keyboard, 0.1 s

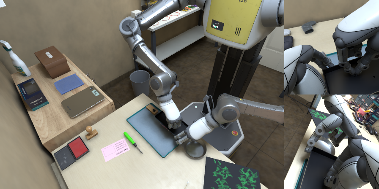R 96 707 494, 1 100 1, 39 1 -92, 0, tips 18 45 134, 18 59 134, 7 49 67, -11 47 60. L 143 717 456, -26 89 38, 77 -4 63, 82, tips 11 -2 134, 26 -100 136, 7 -101 135, -11 -47 60. Base. Camera 777, -6 70 71, 100 8 0

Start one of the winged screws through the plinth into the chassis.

R> e10 j1 L> x15 thumb 0 -1 0
